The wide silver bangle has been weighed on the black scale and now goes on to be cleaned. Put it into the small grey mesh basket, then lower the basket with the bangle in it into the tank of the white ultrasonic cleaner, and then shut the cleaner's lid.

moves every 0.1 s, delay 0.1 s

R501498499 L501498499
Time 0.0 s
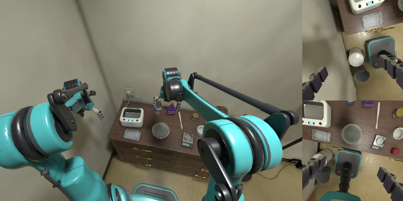C549 R521661372500600500598500482116e540561274 L409669358500600500598500482116e448556276

R501501498 L501500498
R501506498e500509502 L501506498e499508502
R501514498e500517502 L501514498e499517502
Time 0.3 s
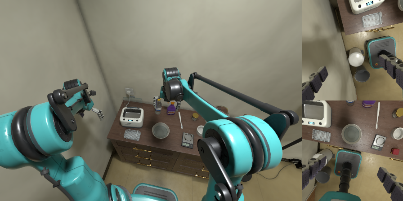C549 R521661372500600500598500482116e540561274 L409670358500600500598500482116e448556276

R501522499e500525502 L501522499e499525502
R501529499e499529504 L501529499e498528504
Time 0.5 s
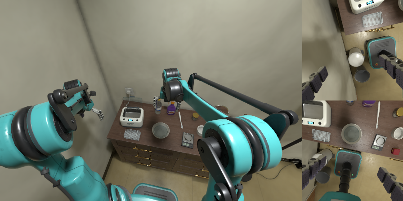C549 R521661372500600500598500482116e540562275 L409670358500600500598500482116e448557276

R501530499e499529504 L501530499e498528505
R501528499e500528503 L501527499e499527504
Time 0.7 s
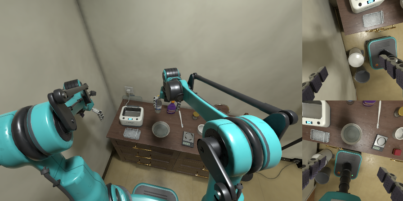C549 R521662372500600500598500482116e540562275 L409671358500600500598500482116e448558277

R501525499e500527502 L501524499e499526502
R501523498e500526502 L501523498e500526501
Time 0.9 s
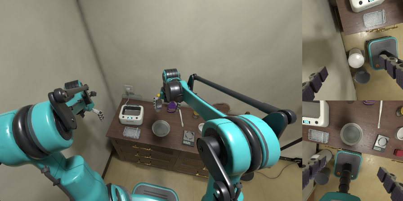C549 R521663372500600500598500482116e540561275 L409671358500600500598500482116e448556277

R501524498e500527502 L501524498e499526502
R501524498e500527502 L501524498e499527502
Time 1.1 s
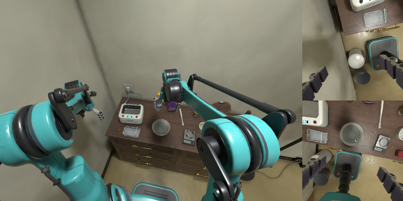C549 R521663372500600500598500482116e540561275 L409671358500600500598500482116e448556277

R500524499e500528502 L501524499e500527501
R500524499e500527502 L501523499e500527501
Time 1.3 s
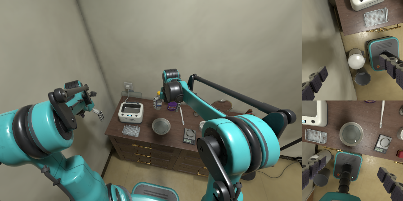C549 R521663372500600500598500482116e540561275 L409671358500600500598500482116e448556277

R501521499e500526501 L501520499e500526500
R501515498e500523499 L501514498e501522498
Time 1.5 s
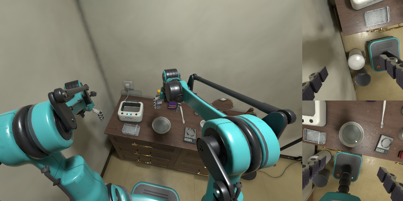C549 R521663372500600500598500482116e540562275 L409671359500600500598500482116e448558277

hold
hold
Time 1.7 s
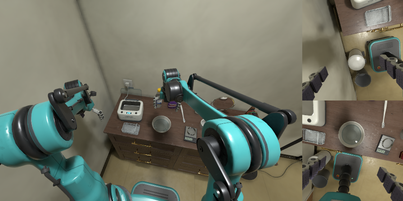C549 R521661372500600500598500482116e540561274 L409670358500600500598500482116e448556276

hold
R501499499
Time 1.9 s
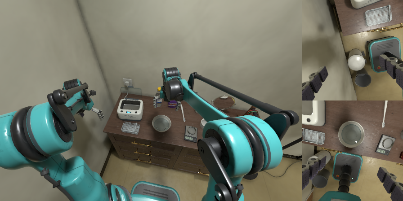C549 R521661372500600500598500482116e540561274 L409669358500600500598500482116e448556276

hold
hold
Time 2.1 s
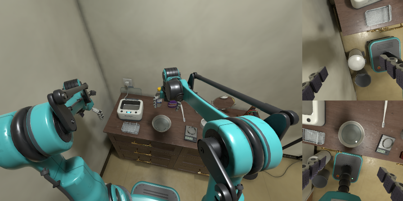C549 R521661372500600500598500482116e540561274 L409669358500600500598500482116e448556276

R510504499500500500460
R520510499500500500460
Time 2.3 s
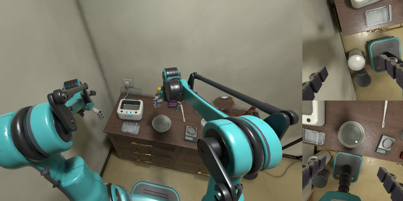C549 R522661372500600500598500482115e540561275 L409669358500600500598500482116e448556276

R534520501500500500460
R546527502500500500460
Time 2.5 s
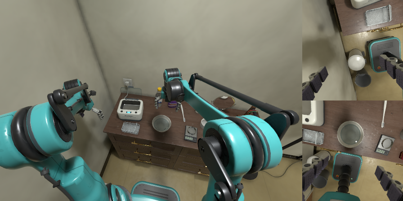C549 R526664372500600500598500482074e541561276 L409669358500600500598500482116e448556276

R554532502500500500462
R558535501
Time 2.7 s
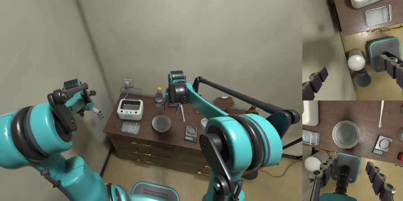C549 R535670373500600500598500482038e544563278 L409669358500600500598500482116e448556276

R558537501
R557539501
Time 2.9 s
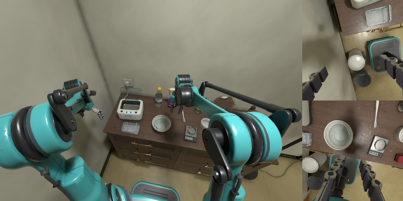C549 R542675373500600500598500482036e547564282 L409669358500600500598500482116e448556276

R554542502
R550546501
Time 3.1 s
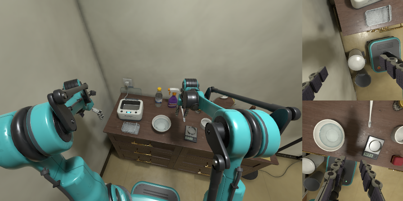C549 R552682374500600500598500482036e550567286 L409669358500600500598500482116e448556276

R544552501
R537556500
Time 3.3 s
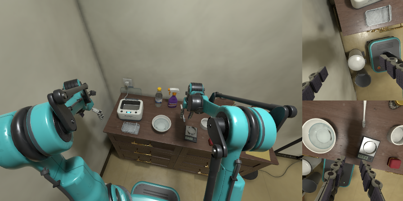C549 R560690375500600500598500482036e553571291 L409669358500600500598500482116e448556276

R528558500501500500500
R520557500
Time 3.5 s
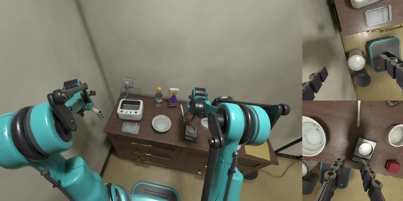C549 R566700375500600500598500482036e556577297 L409669358500600500598500482116e448556276

R512548500 L500498499
R506536499
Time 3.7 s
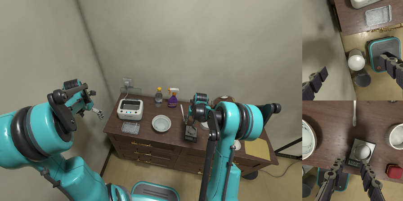C549 R569710375499600500598501482036e558582302 L409669358500600500598500482116e448556276

R502520499
hold
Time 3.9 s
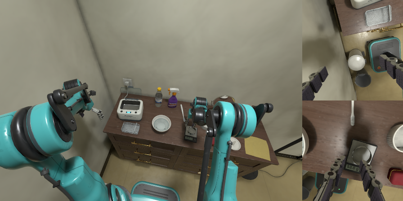C549 R570717375500600500598501482036e559585304 L409669358500600500598500482116e448556276

hold
hold
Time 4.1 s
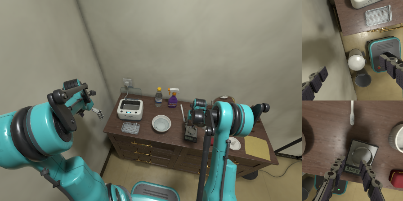C549 R570718375500600500598500482036e559586305 L409669358500600500598500482116e448556276

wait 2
R501498498
R501497498
hold
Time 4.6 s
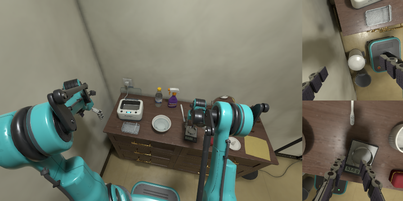C549 R570718375500600500598500482036e559585304 L409669358500600500598500482116e448556276

hold
hold
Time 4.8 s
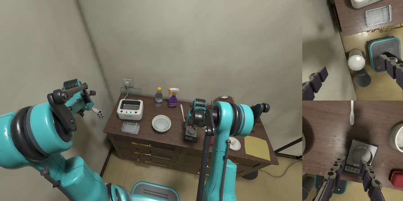C549 R570717375500600500598500482036e559585304 L409669358500600500598500482116e448556276

R500507500
R500516500
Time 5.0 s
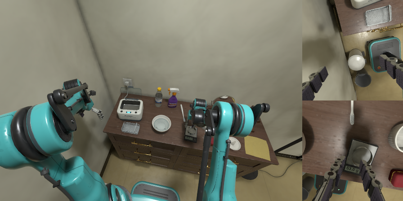C549 R570718375500600500598500482036e559586305 L409669358500600500598500482116e448556276

R499526500499501500500
R499530501
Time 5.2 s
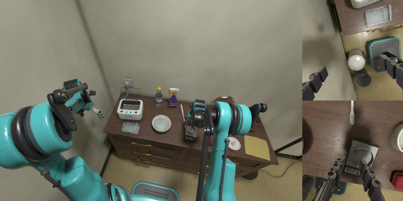C549 R570724375500600500598500482036e559589307 L409669358500600500598500482116e448556276

R500528500
R500523500
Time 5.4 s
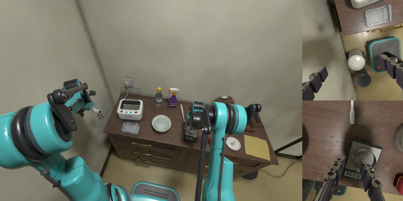C549 R570729376500600499598500482036e559593310 L409669358500600500598500482116e448556276

R500514499
hold
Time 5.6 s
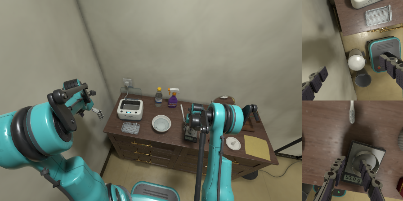C549 R570731376500600499598500482036e559595311 L409669358500600500598500482116e448556276

hold
R501498499500500500464
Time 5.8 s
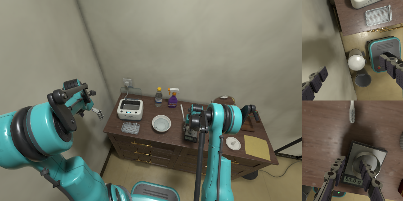C549 R570732376500600499598500482036e560596311 L409669358500600500598500482116e448556276

hold
hold
hold
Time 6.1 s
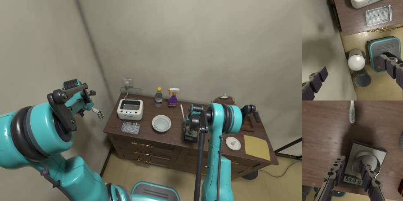C549 R570732376500600499598500482027e560596311 L409669358500600500598500482116e448556276

hold
hold
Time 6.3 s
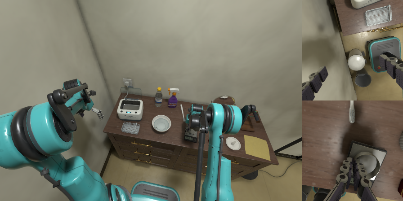C549 R570731376500600499598500482003e560596311 L409669358500600500598500482116e448556276

hold
hold
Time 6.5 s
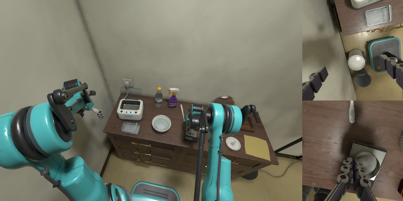C549 R570732376500600499598500482003e560596311 L409669358500600500598500482116e448556276

R500488499
R499477499
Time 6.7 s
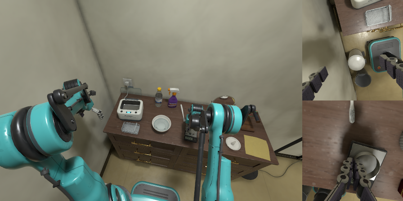C549 R570731376500600499598500482003e560595311 L409669358500600500598500482116e448556276

R493460499
R485451499
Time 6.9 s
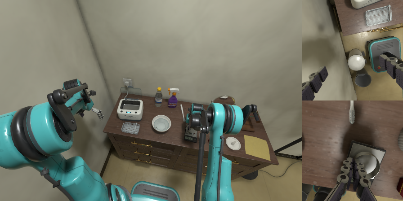C549 R569725376500600499598500482003e559591309 L409669358500600500598500482116e448556276

R469452501
R454461502501499500500
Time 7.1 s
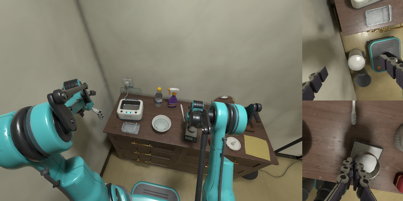C549 R567719376500600499598500481003e556585305 L409669358500600500598500482116e448556276

R441475503
R434487503
